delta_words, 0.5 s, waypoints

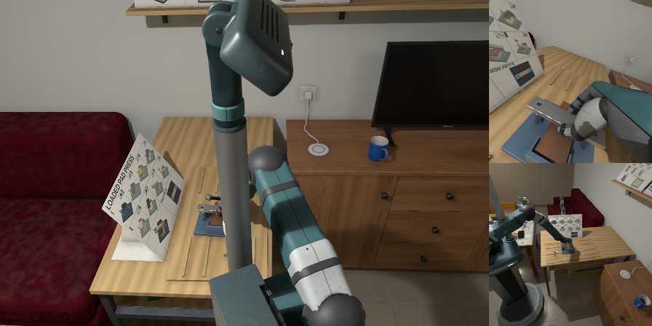R -135 1009 994, -41 91 7, 12 -2 99, 14, tips 15 26 125, 15 66 126, 6 45 63. Base. Camera 1099, -3 63 78, 100 4 0

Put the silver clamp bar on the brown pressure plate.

R down 9 away 1 tipaway 1 close 14t501515496i502486496m500500500 B500500500
